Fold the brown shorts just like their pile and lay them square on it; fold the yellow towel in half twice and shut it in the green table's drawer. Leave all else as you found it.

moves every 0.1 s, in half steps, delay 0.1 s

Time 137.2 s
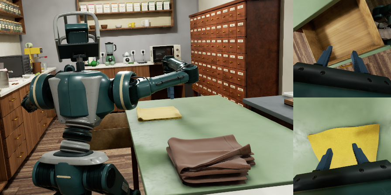C510 R527583697500600500515500401055e546540625 L404582711539591511455530416054e322578689

L526494496e526476520
Le507492505
hold
L500500500
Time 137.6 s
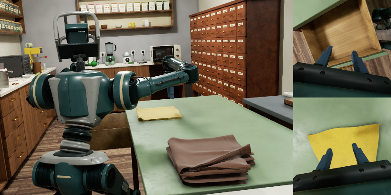C510 R527583697500600500515500401055e546540625 L409581711536593511457527414054e328572694

L504500499500500500500
L518498497498496502500e510484511
L535496492495492505500e528470522
L557496487493486507500e548458531
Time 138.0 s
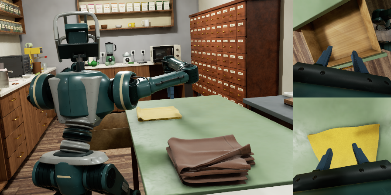C510 R527583697500600500515500401055e546540625 L411581710535593511459526413054e329571695

L572496482491480509500e567450536
L580496479491478509500e578450534
L582498479491478509500e581450527
L582498479491480509500e593460522
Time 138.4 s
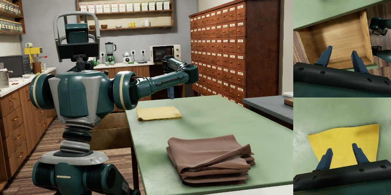C510 R527583697500600500515500401055e546540625 L426580707527596509470517406054e342561702

L582498479492480511500e594460515
L580500479492478511500e595466509
L580496479493478509500e589458500
L579502477493480509500e588460494
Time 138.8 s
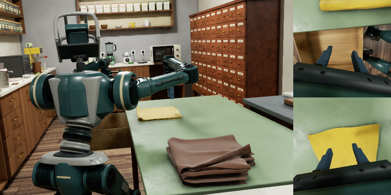C510 R527583697500600500515500401055e546540625 L444580702517598507484509402054e362552705

L581502477493482509500e591468487
L581504477493482507500e594480481
L581506477495484507500e591488475
L582508479495484507500e590490469
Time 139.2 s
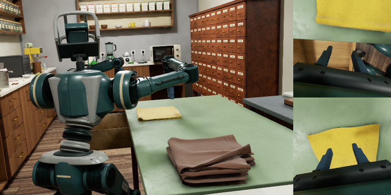C510 R527583696500600500515500401055e546540624 L461581698510599503497504400054e381545703

L581510477495484509500e591490461
L581514477495484509500
L579514477497484507500
L564512482497488505500
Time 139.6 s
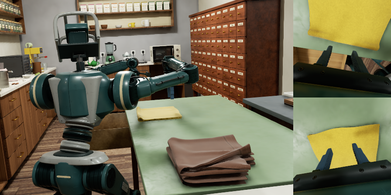C510 R527583697500600500515500401055e546540625 L478583693503600501509500400054e401543695

L546510486499492504500
L525506494
L510502496500498500500
L500500500
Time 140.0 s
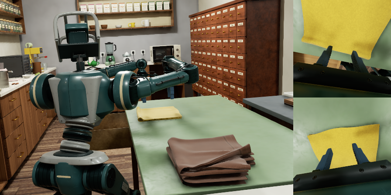C510 R527583696500600500515500401055e546540625 L486585691500600500514500401054e413543686

hold
R500502500 L500502502500500498503
R502512500 L498510502
R504524497500502500503 L498522502500502500500
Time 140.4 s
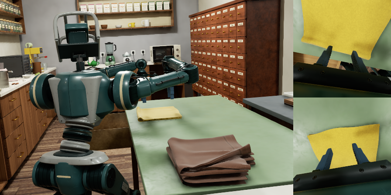C510 R527583697500600500515500401055e546540625 L486585691500600499515499401057e413543687

R508540497 L498536502
R508550497 L497546505502502500500
R507556495500502500500 L495552507
R507554495 L497550507500502500500
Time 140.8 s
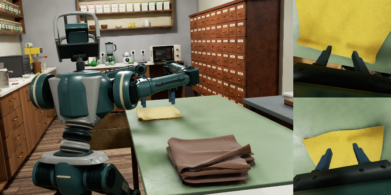C510 R528592696500600500514500401058e547543623 L486593691500600500513500401057e412547688

R508546497500502502500 L499540504
R506532499 L498530502500502500500
R502516500
R500506500 L498506500
